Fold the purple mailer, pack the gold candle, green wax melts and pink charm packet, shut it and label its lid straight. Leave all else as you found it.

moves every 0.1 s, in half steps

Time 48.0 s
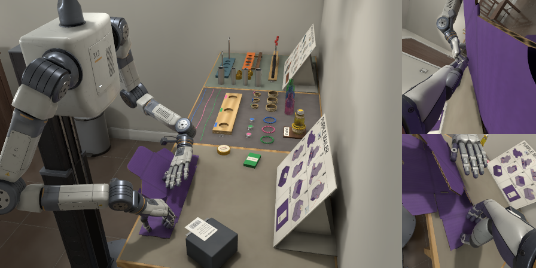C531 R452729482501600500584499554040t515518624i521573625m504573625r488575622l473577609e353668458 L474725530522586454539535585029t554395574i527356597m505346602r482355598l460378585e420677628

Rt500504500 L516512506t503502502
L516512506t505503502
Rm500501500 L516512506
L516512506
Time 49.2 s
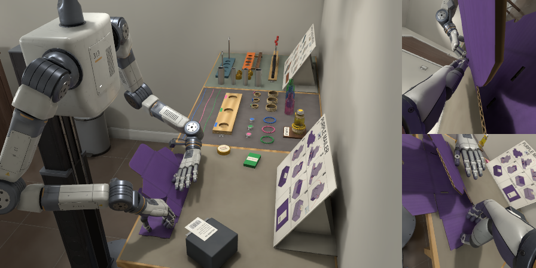C531 R452729482501600500584499554040t515518624i521573625m504573625r488575622l473577609e353668458 L481730533522586454538535585029t554396575i527356597m505346602r482355598l460378585e424677626

Rt500504500m500501500 L511510505
Lt507505503
Ri500499500
hold
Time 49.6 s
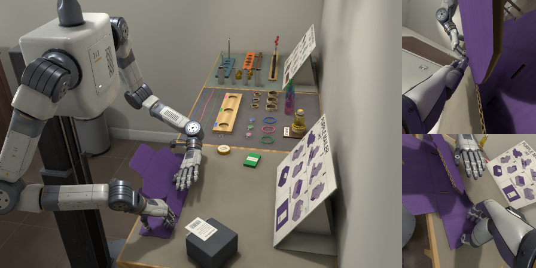C531 R452729482501600500584499554040t515519624i521574625m504574625r488575622l473577609e353668458 L482730533522586454538535585029t556395573i527356597m505346602r482355598l460378585e425677626

Rt500504500 Lt505505504
Rt500505500m500499500 L509506508t507505504
Ri500499500 L511504512t507506505
L510504514
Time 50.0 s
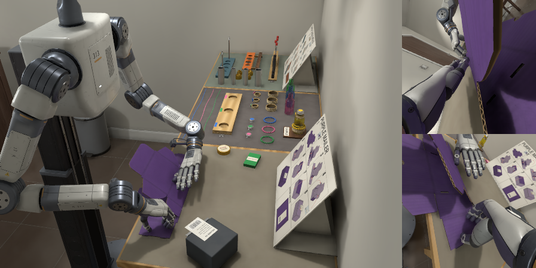C531 R452729482501600500584499554040t515519624i521574625m504573625r488575622l473577609e353668458 L482730534522586454538536585030t557396573i527356597m505346602r482355598l460378585e425677626

L509504511t504505505
L509506511
Rt500504500 L509508511
Rm500501500 L509508511t506505504
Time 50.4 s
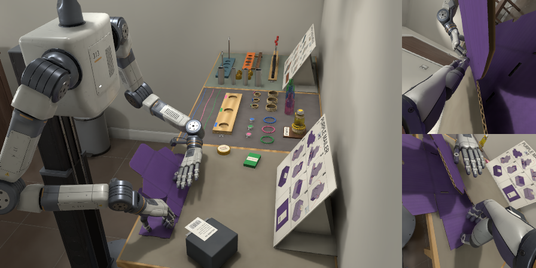C531 R452729482501600500584499554039t515519624i521574625m504573625r488575622l473577609e353668458 L482730535522586454538536585030t557397574i527356597m505346602r482355598l460378585e425677627

L509508511t505505504
Rt500503500 L509508511
Rt500504500 L509508511t503504504
L509508511t505505505
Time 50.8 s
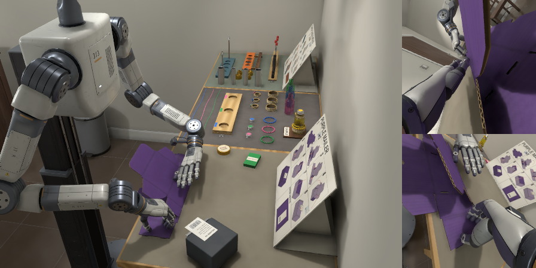C531 R452729482501600500584499554040t515519624i521574625m504574625r488575622l473577609e353668458 L483730536522586454538536585031t557397574i527356597m505346602r482355598l460378585e425677628

Rt500505500m500499500 L511508509
L511508509t503504505
Ri500498500 L509508511t501504505
L509508511t499503505
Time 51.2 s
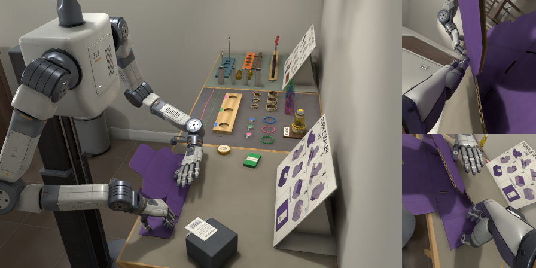C531 R452729482501600500584499554039t515519624i521574625m504573625r488575622l473577609e353668458 L483730538522586454538536585030t556396574i527356597m505346602r482355598l460378585e425676628

L511506512t498503505
Ri500499500 L512506511t501504505
Rt500504500 L512508511t500503505
Rm500501500 L512508511
